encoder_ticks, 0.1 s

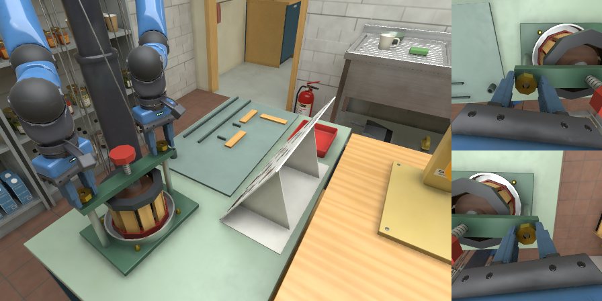R joints 2 42 60 0 -102 147, 669 -233 1006, 0 0 -100, 52 -86 0, 33. L joints -25 38 68 0 -106 -147, 596 -19 1006, 0 0 -100, 14 -99 0, 43. Torso joints 781. Base. Camera 1174 -204 1420, -66 45 -60, 57 82 -1
2066,2529,2725,2045,889,3723,33,1769,2477,2819,2046,847,371,43,781,0,0,2048

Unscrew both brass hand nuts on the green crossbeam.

2067,2529,2725,2045,889,3722,23,1769,2474,2822,2046,846,372,27,781,0,0,2048
